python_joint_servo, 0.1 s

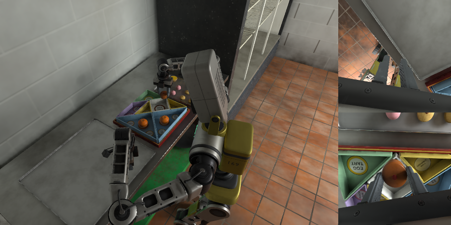R joints 114 77 -108 108 -84 94 -58, 390 -384 101, 0 -1 -100, -100 3 0, 47. L joints 95 48 -79 119 -80 101 97, 369 170 131, 0 0 -100, 43 -90 0, 22. Torso joints 418. Base. Camera 23 664 1031, 22 -68 -70, -96 -29 -1
right.servo_j([1.988, 1.345, -1.886, 1.876, -1.464, 1.635, -1.020])
right.gripper.move(0.047)
left.servo_j([1.654, 0.845, -1.385, 2.071, -1.398, 1.760, 1.687])
left.gripper.move(0.022)
torso.move(0.418)
base.move(0.000, 0.000, 0.000)

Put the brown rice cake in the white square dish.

right.servo_j([1.951, 1.254, -1.870, 1.903, -1.445, 1.592, -0.907])
right.gripper.move(0.046)
left.servo_j([1.654, 0.845, -1.385, 2.071, -1.398, 1.759, 1.688])
